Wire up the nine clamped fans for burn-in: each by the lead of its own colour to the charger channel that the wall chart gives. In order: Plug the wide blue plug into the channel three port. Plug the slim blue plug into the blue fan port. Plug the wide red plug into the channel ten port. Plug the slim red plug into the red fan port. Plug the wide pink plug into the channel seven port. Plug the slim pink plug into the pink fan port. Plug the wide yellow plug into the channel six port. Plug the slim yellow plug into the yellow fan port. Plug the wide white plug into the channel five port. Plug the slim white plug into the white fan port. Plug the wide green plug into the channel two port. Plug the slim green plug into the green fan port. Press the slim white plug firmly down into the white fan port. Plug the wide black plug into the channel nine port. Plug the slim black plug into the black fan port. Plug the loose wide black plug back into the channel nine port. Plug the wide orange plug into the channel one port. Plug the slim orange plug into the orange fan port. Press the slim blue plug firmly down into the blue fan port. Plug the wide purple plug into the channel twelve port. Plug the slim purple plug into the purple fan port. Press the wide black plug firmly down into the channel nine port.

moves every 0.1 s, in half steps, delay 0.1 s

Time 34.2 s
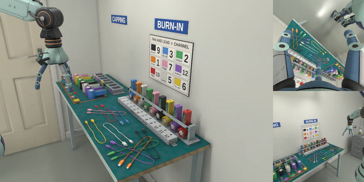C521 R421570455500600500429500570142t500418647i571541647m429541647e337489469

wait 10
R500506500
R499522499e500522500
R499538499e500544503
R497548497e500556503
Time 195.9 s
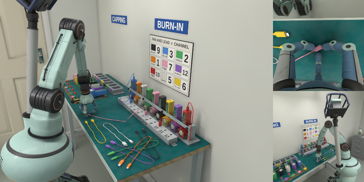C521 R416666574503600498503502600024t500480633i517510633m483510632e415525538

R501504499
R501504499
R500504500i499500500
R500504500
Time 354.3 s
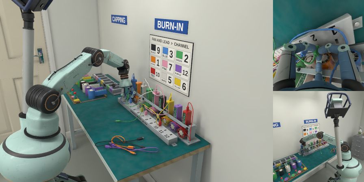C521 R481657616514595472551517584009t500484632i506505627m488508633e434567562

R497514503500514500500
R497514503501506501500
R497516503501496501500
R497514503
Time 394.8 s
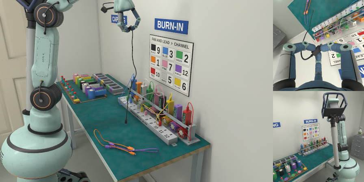C521 R489524510520598502549488586015t500483632i513507631m488507632e402508504

Rt500505497i498498498m505494496
Rt500504497i499499499m503495497
hold
hold
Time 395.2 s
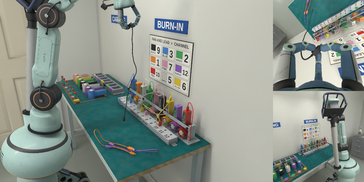C521 R489522510520598502550488586015t500483632i513507631m487507632e404508504

R500500500m504495497
hold
hold
hold
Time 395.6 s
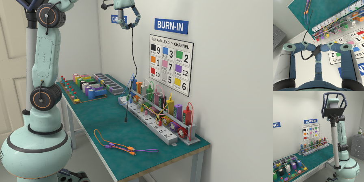C521 R489522510520598502550488586015t500483632i513507631m487507632e404508504

hold
hold
hold
hold
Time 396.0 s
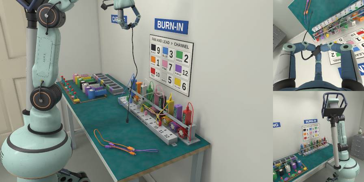C521 R489522510520598502550488586015t500483632i513507631m487507632e404508504

hold
hold
hold
hold
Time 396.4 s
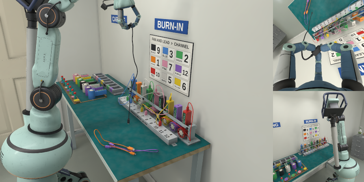C521 R489522510520598502550488586015t500483632i513507631m487507632e404508504

hold
hold
hold
hold
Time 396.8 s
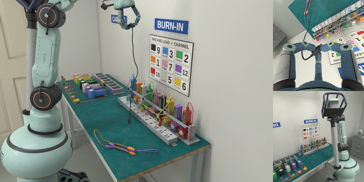C521 R489522510520598502550488586015t500483632i513507631m487507632e404508504

hold
hold
hold
hold
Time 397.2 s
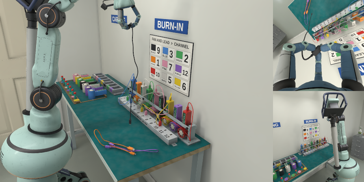C521 R489522510520598502550488586015t500483632i513507631m487507632e404508504

hold
hold
hold
hold
